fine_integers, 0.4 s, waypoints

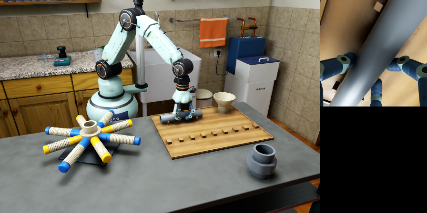R 440 279 35, 0 0 -100, 100 -7 0, 41, tips 0 -35 146, 20 16 143, -19 16 143. Base. Camera 1371 -152 594, -85 29 -44, 33 94 -2
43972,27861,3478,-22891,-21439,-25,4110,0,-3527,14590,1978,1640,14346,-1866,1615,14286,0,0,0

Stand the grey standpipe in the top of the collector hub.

43996,27463,6743,-22869,-21570,-28,2610,0,26,12919,-961,-563,12183,834,-585,12386,14,10,0
